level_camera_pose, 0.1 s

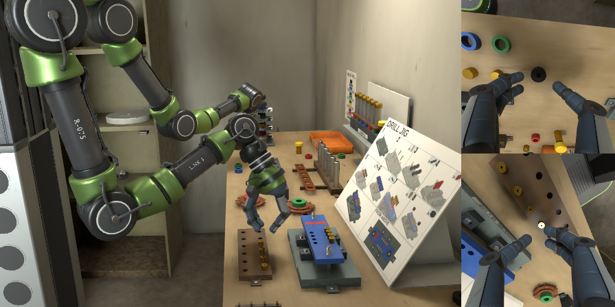R 66 464 933, -5 100 2, -88 -5 47, 19, tips 0 -19 145, 12 18 147, -12 18 147. L 60 473 1645, 1 100 0, 0 0 100, 45, tips 0 32 145, 12 -31 147, -12 -31 147. Base. Camera 531, -1 29 96, 100 4 0
R516616483495600502412495547019t500500500i500500500m500500500 L515618661501600500500500600045t500500500i500500500m500500500 B500500500

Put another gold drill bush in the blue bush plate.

R514624484496600502412495547019i500499500 L515618661501600500500500600046
